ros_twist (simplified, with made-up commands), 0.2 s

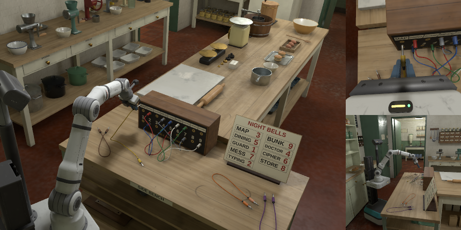R 651 391 211, 47 18 -86, 35 -94 -1, 13. Base. Camera -282 -1109 1297, 53 65 -54, 80 -60 6

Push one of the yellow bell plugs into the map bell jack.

twist: {linear: {x: 0.030, y: 0.012, z: -0.096}, angular: {x: -0.04, y: 0.03, z: -0.01}}
gripper: {position: 0.000}
cmd_vel: {linear: {x: 0.000, y: 0.000}, angular: {z: 0.00}}
